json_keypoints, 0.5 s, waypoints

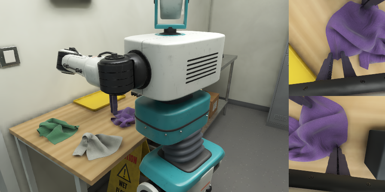R 353 -130 15, 0 1 -100, 10 -99 -1, 2. L 479 -28 14, 0 0 -100, -97 24 0, 24. Base. Camera -396 549 536, 68 -63 -38, -68 -73 -1
{"right": {"points": [353.0, -131.2, 135.2, 352.2, -119.6, 15.3, 354.4, -141.3, 15.1]}, "left": {"points": [478.8, -27.4, 133.6, 457.6, -22.3, 13.6, 500.7, -32.9, 13.7]}, "base": [0.0, 0.0, 0.000]}

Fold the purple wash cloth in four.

{"right": {"points": [353.7, -131.8, 132.2, 352.5, -121.5, 12.2, 354.6, -141.4, 12.2]}, "left": {"points": [479.0, -27.2, 130.7, 460.2, -22.6, 10.6, 498.5, -32.1, 10.7]}, "base": [-0.1, 0.0, 0.000]}
